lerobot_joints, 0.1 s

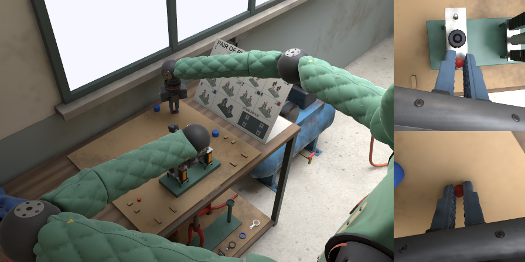R joints 81 28 -101 48 94 -73 55, 1032 -329 26, 0 0 -100, -56 -83 0, 11. L joints 90 28 -106 117 -125 68 -102, 707 -47 143, 43 -15 -89, -33 -94 0, 12. Torso joints 641. Camera 86 550 1050, 51 -55 -66, -74 -67 -1
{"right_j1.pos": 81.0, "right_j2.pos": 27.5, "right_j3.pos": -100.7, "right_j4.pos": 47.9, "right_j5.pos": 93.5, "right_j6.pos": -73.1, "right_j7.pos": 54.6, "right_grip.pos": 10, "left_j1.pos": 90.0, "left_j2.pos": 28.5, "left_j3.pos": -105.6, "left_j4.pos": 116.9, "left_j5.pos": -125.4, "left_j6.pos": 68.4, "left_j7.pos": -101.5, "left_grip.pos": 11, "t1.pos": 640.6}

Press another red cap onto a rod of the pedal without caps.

{"right_j1.pos": 81.0, "right_j2.pos": 27.6, "right_j3.pos": -100.7, "right_j4.pos": 48.0, "right_j5.pos": 93.5, "right_j6.pos": -73.1, "right_j7.pos": 54.7, "right_grip.pos": 0, "left_j1.pos": 89.9, "left_j2.pos": 28.5, "left_j3.pos": -105.7, "left_j4.pos": 116.8, "left_j5.pos": -125.1, "left_j6.pos": 68.5, "left_j7.pos": -101.6, "left_grip.pos": 0, "t1.pos": 640.5}
